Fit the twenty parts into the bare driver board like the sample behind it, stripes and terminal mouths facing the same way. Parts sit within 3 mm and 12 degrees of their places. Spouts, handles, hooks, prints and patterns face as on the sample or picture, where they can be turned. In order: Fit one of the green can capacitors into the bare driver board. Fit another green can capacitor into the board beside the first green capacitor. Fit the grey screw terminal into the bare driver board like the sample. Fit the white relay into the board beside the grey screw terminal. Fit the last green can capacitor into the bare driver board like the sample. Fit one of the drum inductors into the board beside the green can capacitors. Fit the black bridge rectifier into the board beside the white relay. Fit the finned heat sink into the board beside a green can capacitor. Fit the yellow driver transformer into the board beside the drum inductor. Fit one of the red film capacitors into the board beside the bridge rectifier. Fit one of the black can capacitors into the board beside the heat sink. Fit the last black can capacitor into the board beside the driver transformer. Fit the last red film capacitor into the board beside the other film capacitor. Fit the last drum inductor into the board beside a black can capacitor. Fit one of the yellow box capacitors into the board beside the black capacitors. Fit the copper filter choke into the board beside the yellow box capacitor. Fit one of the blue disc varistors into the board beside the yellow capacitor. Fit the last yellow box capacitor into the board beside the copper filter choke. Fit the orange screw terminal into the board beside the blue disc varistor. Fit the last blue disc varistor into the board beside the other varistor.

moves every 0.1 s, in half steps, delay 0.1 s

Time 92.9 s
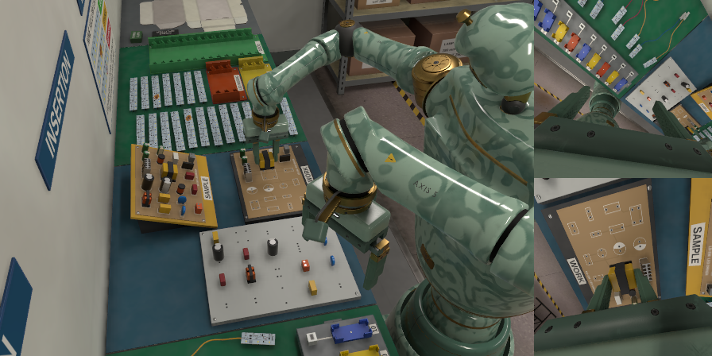C542 R499715503499600500402499480040e555650547 L528646361500600501433499575110e581595312

R505542511
R502530500
R500516498
R500506500
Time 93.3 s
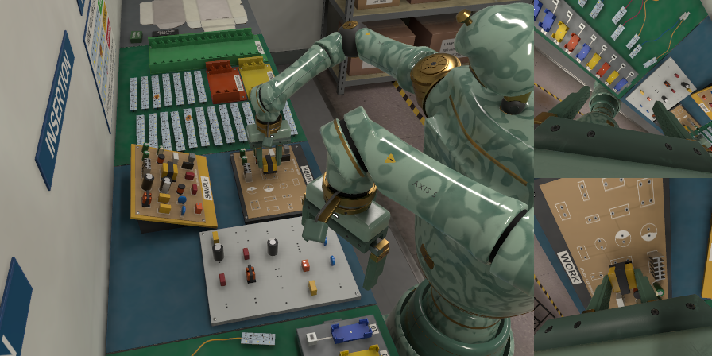C542 R501724507500600500402500480040e557651548 L528647361500600501433499575110e581595312

hold
R502498500
hold
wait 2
R500502500
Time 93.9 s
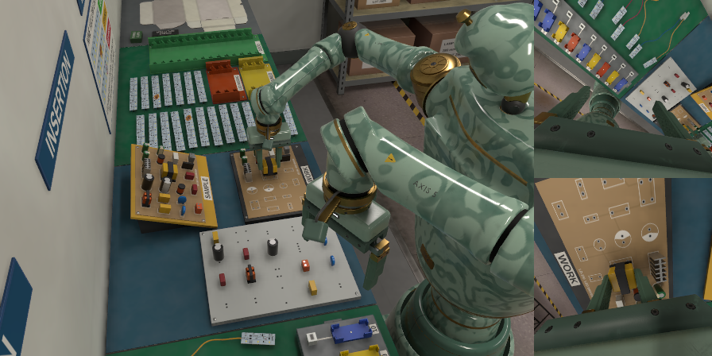C542 R501725507500600500402500480040e557651548 L528646361500600501433499575110e581595312

R500506502
R502506500
R501506498
R501510498
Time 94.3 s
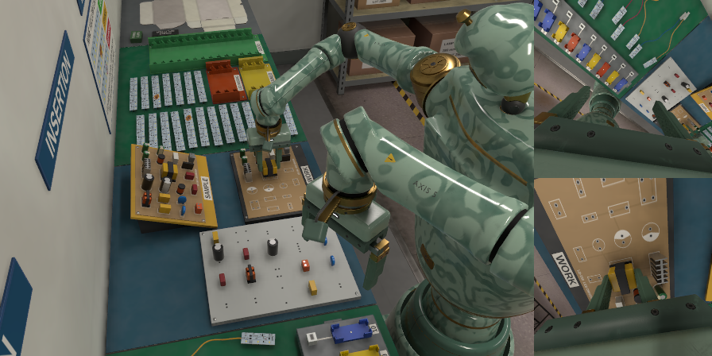C542 R501726507500600500402500480040e557652547 L528647361500600501433499575110e581595312

R502512500
hold
R502500500
hold
hold
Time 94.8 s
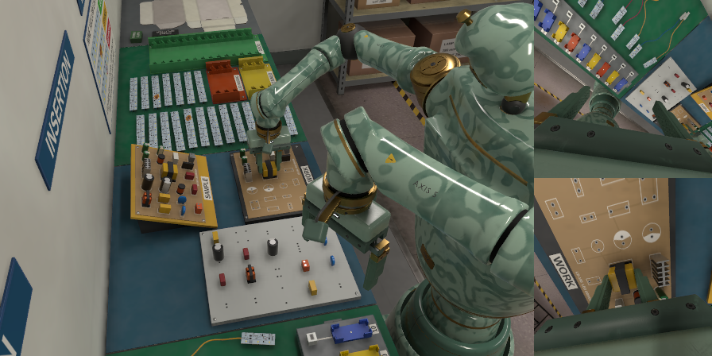C542 R501728507500600500402500480040e556652547 L528647361500600501433499575110e581595312

R502500500500500500510
R502500500500500500507
hold
R500492502
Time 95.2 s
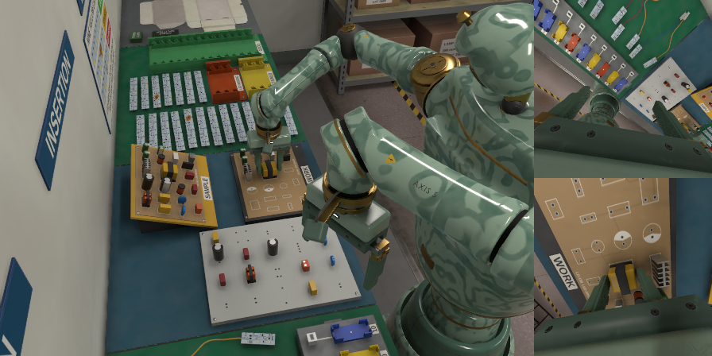C542 R501728507500600500402500480047e556653547 L528647361500600501433499575110e581595312

R500480500
R501464496
R499454486
R492456459
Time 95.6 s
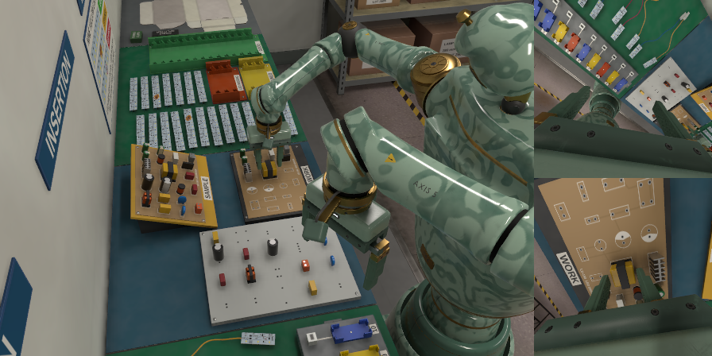C542 R501723506499600500402500480047e557651548 L528646361500600501433499575110e581595312

R486466429500500500482e459498477
R484480411
R483492407
R484498403
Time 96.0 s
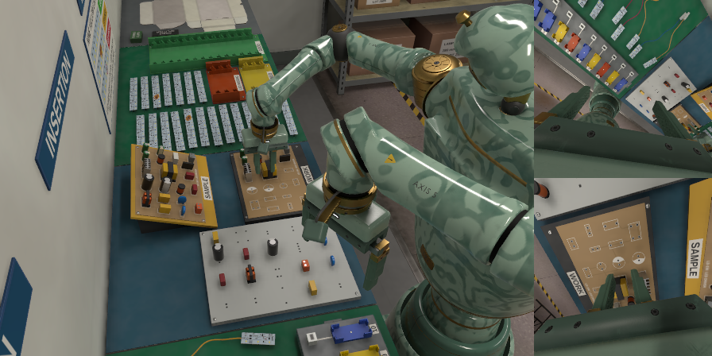C542 R497717491499600500402499480029e549651543 L528647361500600501433499575110e581595312

R484498403
R482498405
R484500403
R484500403
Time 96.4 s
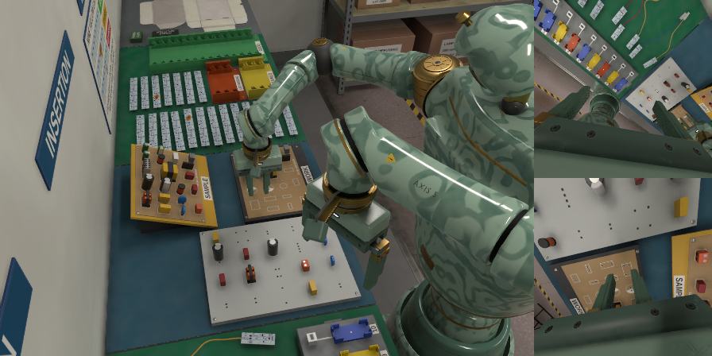C542 R493716470499600501402500480029e535654530 L528646361500600501433499575110e581595312

R482498404
R482498405
R485500407
R485508417
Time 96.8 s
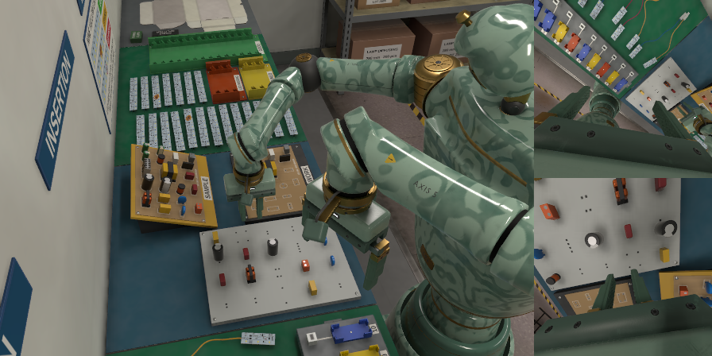C542 R489717448500600501402500480029e525656513 L528646361500600501433499575110e581595312

R487516431
R492524451
R494528468
R499524486
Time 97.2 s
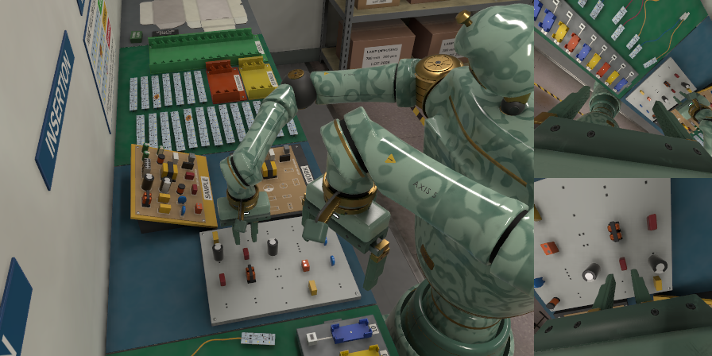C542 R487721435500600501402500480029e520658499 L528647361500600501433499575110e581595312

R501516496
hold
hold
hold
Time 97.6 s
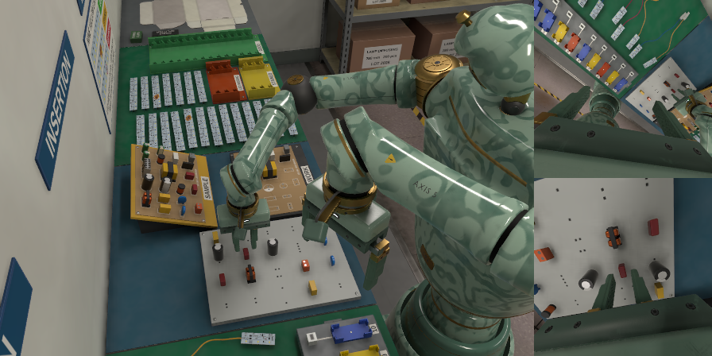C542 R486724434499600500402500480029e520661496 L528646361500600501433499575110e581595312

R500510500
R500522500
R502528500
R502526500
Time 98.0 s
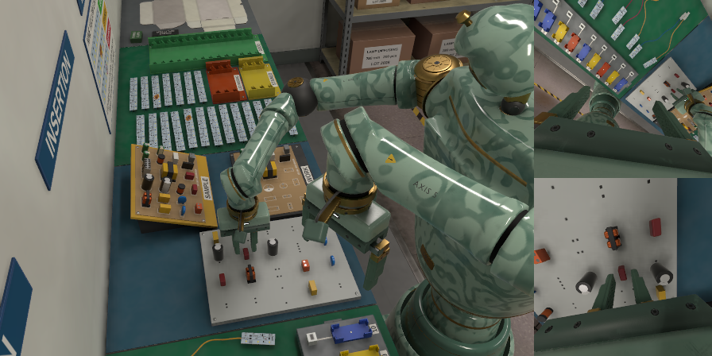C542 R486727434500600500402500480029e520662496 L528647361500600501433499575110e581595312

R502516500
R500506500500500500472
hold
hold
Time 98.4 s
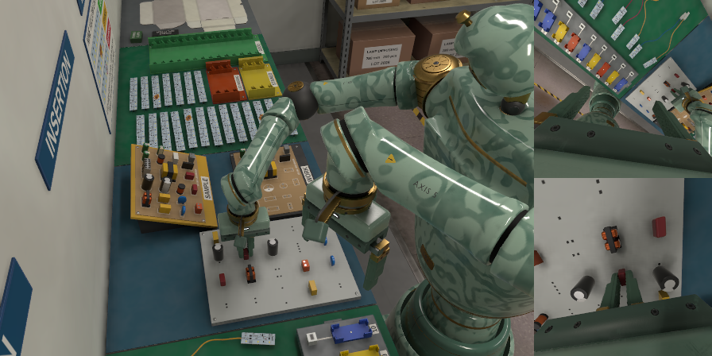C542 R486730434500600500402500480012e521664496 L528646361500600501433499575110e581595312

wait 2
R502492500
R502480501
R500462502
R501448506500502500500
